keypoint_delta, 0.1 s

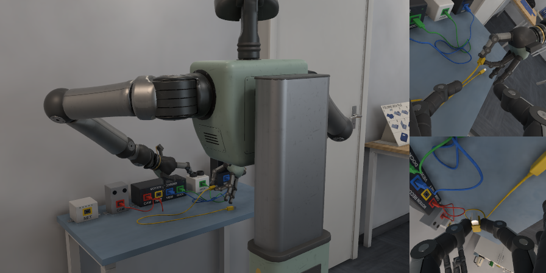R 38 540 1646, -70 70 -11, 58 48 -65, 7, tips 0 -16 144, 23 88 141, 0 9 146, -23 86 141. L -87 464 1553, 61 50 61, 77 -53 -35, 41, tips 0 30 145, 23 -100 132, 0 -28 147, -23 -101 130. Base. Camera 1423, 0 20 98, 100 1 0

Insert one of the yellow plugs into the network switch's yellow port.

R491495489487483492479482507t500515494i500497502m500479489r500493504 L511503508503498499496503502t500500500i500496496m500499500r500499499
